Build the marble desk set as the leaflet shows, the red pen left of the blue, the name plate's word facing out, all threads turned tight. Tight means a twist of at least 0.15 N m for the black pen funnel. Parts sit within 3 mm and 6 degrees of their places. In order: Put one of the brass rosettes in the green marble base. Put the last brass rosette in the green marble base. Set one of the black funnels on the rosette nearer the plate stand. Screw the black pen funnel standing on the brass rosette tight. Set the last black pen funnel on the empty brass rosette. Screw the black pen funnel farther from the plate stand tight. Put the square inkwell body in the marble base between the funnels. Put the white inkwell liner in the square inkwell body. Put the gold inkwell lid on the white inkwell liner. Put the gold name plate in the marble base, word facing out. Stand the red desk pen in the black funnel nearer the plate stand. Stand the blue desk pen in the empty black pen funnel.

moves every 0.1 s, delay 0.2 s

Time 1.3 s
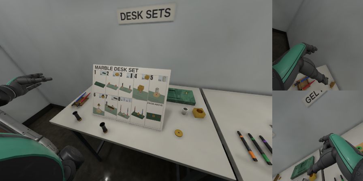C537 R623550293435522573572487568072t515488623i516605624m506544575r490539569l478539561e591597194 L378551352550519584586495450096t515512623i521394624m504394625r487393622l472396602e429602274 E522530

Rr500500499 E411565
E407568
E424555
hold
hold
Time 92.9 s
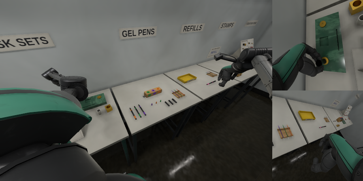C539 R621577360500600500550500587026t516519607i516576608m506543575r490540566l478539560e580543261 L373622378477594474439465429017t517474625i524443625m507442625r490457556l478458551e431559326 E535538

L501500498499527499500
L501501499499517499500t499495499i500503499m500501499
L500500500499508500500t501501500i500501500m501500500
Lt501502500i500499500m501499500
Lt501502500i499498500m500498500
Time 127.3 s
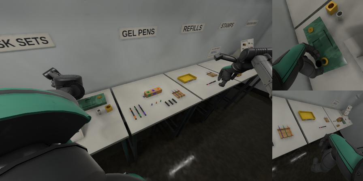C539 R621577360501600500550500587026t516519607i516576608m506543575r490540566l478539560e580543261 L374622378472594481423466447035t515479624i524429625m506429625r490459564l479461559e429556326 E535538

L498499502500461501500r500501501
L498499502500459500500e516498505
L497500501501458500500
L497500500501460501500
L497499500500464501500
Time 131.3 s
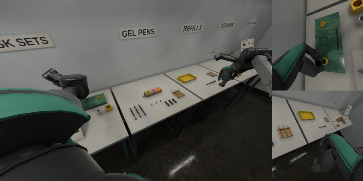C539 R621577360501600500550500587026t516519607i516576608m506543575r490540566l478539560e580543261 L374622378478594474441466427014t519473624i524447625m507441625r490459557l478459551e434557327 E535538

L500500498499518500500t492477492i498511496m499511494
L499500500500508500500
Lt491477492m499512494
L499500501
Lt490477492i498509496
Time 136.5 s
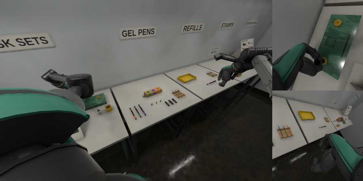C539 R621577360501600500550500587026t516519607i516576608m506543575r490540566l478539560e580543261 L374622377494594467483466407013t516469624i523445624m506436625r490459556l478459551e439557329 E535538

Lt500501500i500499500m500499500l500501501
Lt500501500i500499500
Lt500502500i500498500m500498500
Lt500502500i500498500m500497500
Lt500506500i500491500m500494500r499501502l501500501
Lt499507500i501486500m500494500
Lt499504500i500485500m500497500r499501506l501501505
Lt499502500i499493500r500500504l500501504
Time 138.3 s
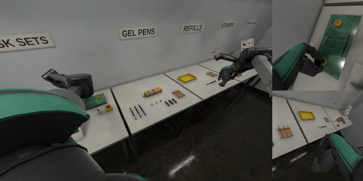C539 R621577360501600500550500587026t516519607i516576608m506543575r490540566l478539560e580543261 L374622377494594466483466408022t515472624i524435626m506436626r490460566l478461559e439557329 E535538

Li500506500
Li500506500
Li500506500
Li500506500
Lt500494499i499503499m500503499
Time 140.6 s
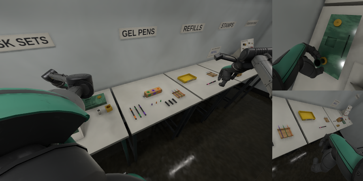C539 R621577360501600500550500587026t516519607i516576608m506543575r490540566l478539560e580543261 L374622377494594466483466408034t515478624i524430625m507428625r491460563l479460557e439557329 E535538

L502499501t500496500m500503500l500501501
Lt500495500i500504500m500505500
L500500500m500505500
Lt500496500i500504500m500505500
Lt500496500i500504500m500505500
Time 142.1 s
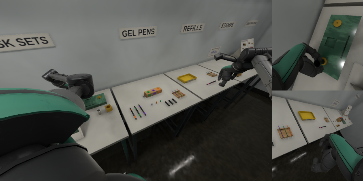C539 R621577360501600500550500587026t516519607i516576608m506543575r490540566l478539560e580543261 L374622377494594466483466408019t515474624i524445626m507436625r491460565l478461559e440557329 E535538

Lt501482496i498507497m499509497r499499498l501499498
Lt500498500i500502500m500506500r500500501l501500500
Lt500494499i499505499m500503499r500500501
Lt501484495i498509496m500508496r500500498l500500498
Lt501481494
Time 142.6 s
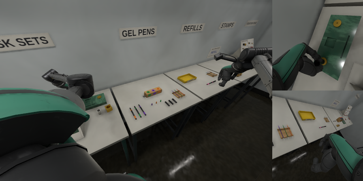C539 R621577360501600500550500587026t516519607i516576608m506543575r490540566l478539560e580543261 L374622377494594466483466408013t515471624i524449626m506437626r490460565l479461559e440557329 E535538

Lt501480494l501500497
Lt501478493i498506497m499508497r500500497l501499498
Lt501476491i498507496m499509496l501499498
Lt502475491i498508496m499510496r500500497l500500498
Lt501476491r500500497l500500498
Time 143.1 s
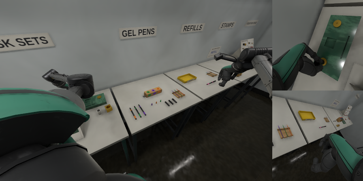C539 R621577360501600500550500587026t516519607i516576608m506543575r490540566l478539560e580543261 L375622377494594466483466408009t516470624i523453625m506439624r490460562l479460556e440557329 E535538

L498499499500501500500i498506497l500500498
L498499499500507500500
L498499499500514500500i498504497r500499498l500499498
L498499499500523500500e489497498
L499499499499530500500
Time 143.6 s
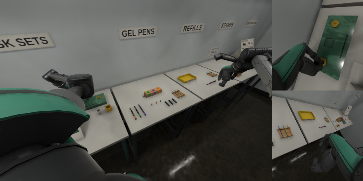C539 R621577360500600500550500587026t516519607i516576608m506543575r490540566l478539560e579543261 L375622377492594467476466409006t517468624i522455624m505439625r490460558l479460553e439557329 E535538

L498499499499532500500t497479491m501510495r499499499l500499499
L498499500500531500500
L498499500500525500500t494481493r499499499
L498499500500518500500t498479492i498509496m499511496r500498499
L498499501500510500500
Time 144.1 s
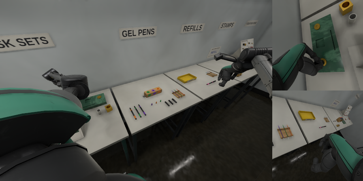C539 R621577360500600500550500587026t516519607i516576608m506543575r490540566l478539560e579543261 L375622377476594476433466434002t520465622i521455624m506441623r490458556l478458551e434557328 E535538

Lt498479492
Li498509496m500511496
hold
hold
Li495508496
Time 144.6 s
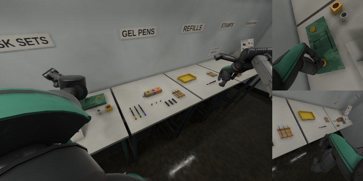C539 R621577360501600500550500587026t516519607i516576608m506543575r490540566l478539560e580543261 L375622377473594480426466442000t521463623i523456623m506442624r490457556l478458551e432557327 E535538

Lt496488496i498501499m499504498r500502502l500501501
Lt495504500i500486502m500493500r500501505l501501503
Lt495513501i500478502m500487501r500503510l501502507
Lt495516501i499477501m500486501l500501505
Lt495515501m500491501r500501505l500501503
Lt497507500m500497500l500500502
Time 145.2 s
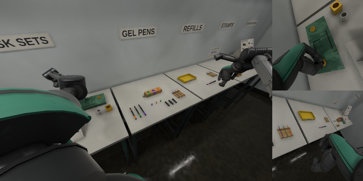C539 R621577360501600500550500587026t516519607i516576608m506543575r490540566l478539560e580543261 L375622377473594480426466442011t519466623i525444625m506436624r490459561l479460554e432557327 E535538

Lt499501501
L501498499t501498501m500501500l500500502
L503491501t501498500
L505483504
L506477505
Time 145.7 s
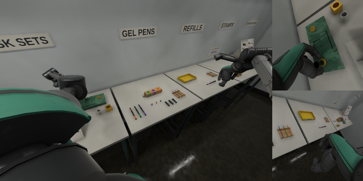C539 R621577360501600500550500587026t516519607i516576608m506543575r490540566l478539560e580543261 L375622377473594479426466442036t514479625i524429626m506428625r490460566l478460559e432557327 E535538

L507475505e507487506
L506477504
L504482503
L502491501
hold
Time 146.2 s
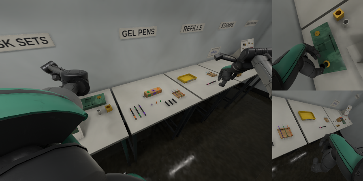C539 R621577360501600500550500587026t516519607i516576608m506543575r490540566l478539560e580543261 L378611379473594479426466442034t515478624i524429626m506429625r490460566l478461559e436552329 E535538

L500500500
hold
L499500500500498500500t500503500i500496500m500496500
L498502500500492500500t500505500i500495500m500495500
L496504500500484500500
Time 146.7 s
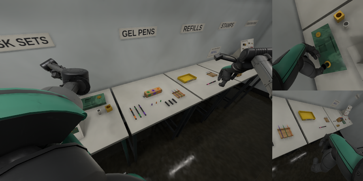C539 R621577360501600500550500587026t516519607i516576608m506543575r490540566l478539560e580543261 L378608380473594479426466442034t515478624i524429626m506429625r490460566l478461559e436551329 E535538

L494505501500478500500
L492506501500474500500
L492506501500472501500
L492506501500472501500
L492506501501472500500e503500501
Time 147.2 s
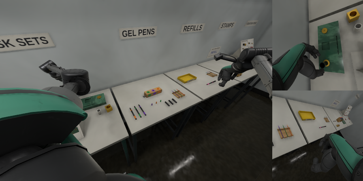C539 R621577360501600500550500587026t516519607i516576608m506543575r490540566l478539560e580543261 L376611380481594471448466422044t515483624i524424626m506424625r490460566l478461559e436552329 E535538

L492508500501474500500e504501500
L494512497500482501500e504504500
L497517495500489501500
L499519495
L499517494
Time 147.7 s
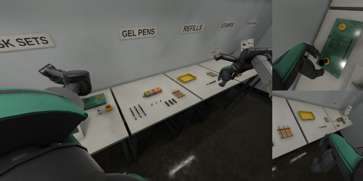C539 R621577360501600500550500587026t516519607i516576608m506543575r490540566l478539560e580543261 L372616380496594466489466407044t515483624i524424626m506424625r490460566l478461559e438554329 E535538

L499510496
hold
hold
Lt500499500i500501500m500501500
L500498502t500498500i500502500m500502500
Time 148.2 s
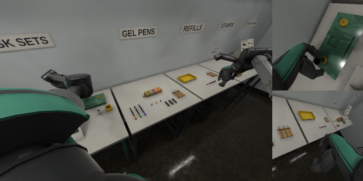C539 R621577360501600500550500587026t516519607i516576608m506543575r490540566l478539560e580543261 L372623378497594466493466406044t515483624i524424626m506424625r490460566l478461559e438557329 E535538

L500498504t501494499i500504499m500503499l501500500
L500499503t500498500i500503500m500502500
Lt500496500i500505500m500505500
hold
Lt500497500i500505500m500505500
Lt500497500i500505500m500505500
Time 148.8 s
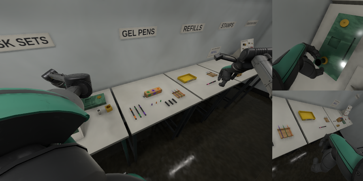C539 R621577360501600500550500587026t516519607i516576608m506543575r490540566l478539560e580543261 L372622379497594466493466406036t515479624i524428625m506427625r490460566l479461559e438557329 E535538

Lt500497500i500505500m500505500
L500499500t500497500i500505500m500505500
Lt500497500i500505500m500505500
Lt500497500i500505500m500505500
Lt500497500i500505500m500505500
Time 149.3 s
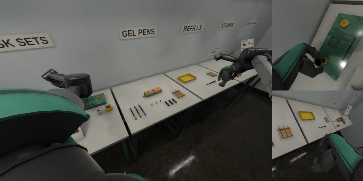C539 R621577360501600500550500587026t516519607i516576608m506543575r490540566l478539560e580543261 L372622379497594466493466406024t515474624i524436625m506435625r490460566l479461559e438557329 E535538

Lt500499501m500499500
Lt500491498i499504498m500505498r500500499l500500499
Lt501481494i498508496m500509495r500500497l500500497
hold
Lt501484495r500500497
Li499507498m499510496r500500497l501499498
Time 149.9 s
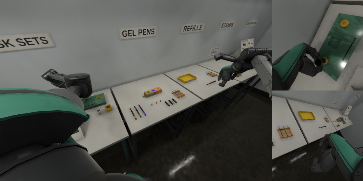C539 R621577360501600500550500587026t516519607i516576608m506543575r490540566l478539560e580543261 L372622379497594466493466406017t516471624i524441625m506438625r490460564l479460557e438556329 E535538

Ll501499498
Lr500500497l501499498
L500499500499501500500r500500497l500500498
L500499499499508500500
L500499499500518500500r500499497l500500498
L501500499500529500500
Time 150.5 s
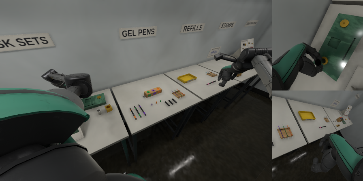C539 R621577360501600500550500587026t516519607i516576608m506543575r490540566l478539560e580543261 L372622379497594466493466406016t516471624i524441625m506438625r490460559l479459554e438557329 E535538

L502500498499538500500
L502499497499543500500t498482494i498509497r499499499l500499499
L502500497499542499500t496480493i498510496m501509496
L503500496499534499500t494479492i498512495m501510495r499498499
L502499496499524499500t491479492
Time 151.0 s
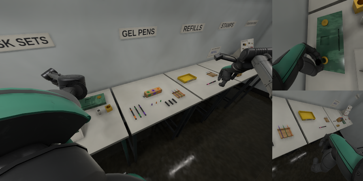C539 R621577360501600500550500587026t516519607i516576608m506543575r490540566l478539560e580543261 L372622379478594474443466425014t521469624i524440625m505440625r490459557l479459552e431557326 E535538

L502499497499513499500e493496498
L502499497t488480492m501509496
hold
hold
Lt494490497i499506498m500504498
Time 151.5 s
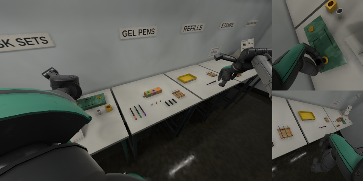C539 R621578360501600500550500587026t516519607i516576608m506543575r490540566l478539560e580543260 L372622379470594484419466451013t524468623i524440625m505441624r490457556l478458551e426556325 E535538

Lt500499500i500500501m500500499
Lt500501500i500499500m500499500
Lt500502500i500499500m500498500
Lt499502500i500498499m500498500
Lt499503500i500497500m501496500
Lt496507501i500491500m501488501r500501504l500501502
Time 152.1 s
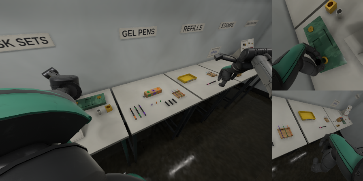C539 R621578360501600500550500587026t516519607i516576608m506543575r490540566l478539560e580543261 L372622379470594484419466452016t524470623i524438625m504440624r490457556l478458551e426556325 E535538

Lt494506501m501486501l501502505
Lt494504500i499494500m502488501r500502507l500501504
Lt495502500m501498500
L501496501r500499503l500500502
L503488502r500500502
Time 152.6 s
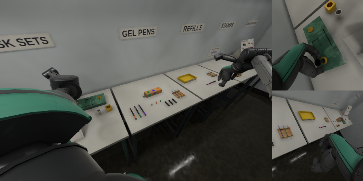C539 R621578360501600500550500587026t516519607i516576608m506543575r490540566l478539560e580543261 L372622378470594483419466452034t518477624i524429625m506426625r490459562l478460555e426556325 E535538

L506480503t499500500m500501500r500500502
L508475504r500501502l500500502
L508475504
L506479503
L503487502l501500501
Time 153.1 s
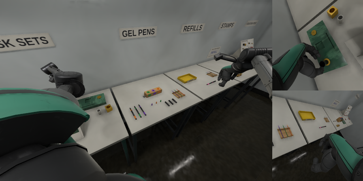C539 R621578360501600500550500587026t516519607i516576608m506543575r490540566l478539560e580543261 L375613380471594483419466452034t516478624i523429625m506428625r490459565l478460558e430554327 E535538

L501495501
L500499500
Ll500501501
hold
L500493497498498502500t500502500i500498500m500498500
L500482492495494505500
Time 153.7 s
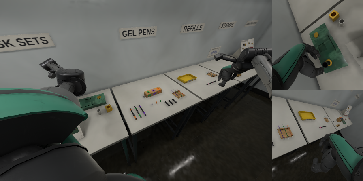C539 R621577360501600500550500587026t516519607i516576608m506543575r490540566l478539560e580543261 L376609381471594483419466452034t515478624i523429625m506428625r490460566l478461560e432551328 E535538

L501469487492490508500e520491508
L502457482489487510500l501500500e522490507
L501449479487484512500e518491505
L501447478486482513500e515488504
L501447476485482514500e515479505
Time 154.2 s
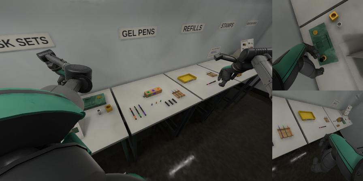C539 R621578360501600500550500587026t516519607i516576608m506543575r490540566l478539560e580543261 L376593373463586465433449445038t515480624i523427625m506426625r490460566l479461560e440549331 E535538

L500448474485481513500e514470504
L501453473486479513500e512469503
L502460470486478512500e510474501
L504469467487477511500e512479500
L505478465489476510500e513481500
